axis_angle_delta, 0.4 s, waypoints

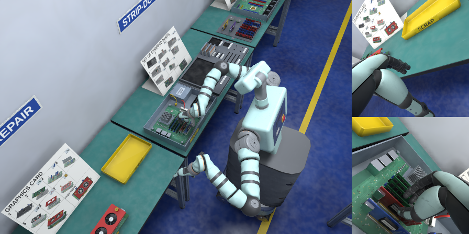R 491 163 87, 0 0 -100, 100 -3 0, 18, tips 12 24 105, 18 55 106, 3 55 105. L 319 489 113, 0 0 -100, -87 -50 0, 81, tips 13 10 103, 18 -89 104, 3 -90 105. Base. Camera -15 1029 1511, 32 -50 -80, -88 -47 -6

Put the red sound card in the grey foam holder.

right position: 0.2 -0.3 -2.8; rotation: -0.82 -0.56 0.12 0.5; gripper: 1.9; thumb: 0.0 -0.1 0.0; index: 0.0 0.0 0.0; middle: 0.0 0.0 0.0
left position: 0.0 0.0 0.0
base: 0.0 0.0 0.0
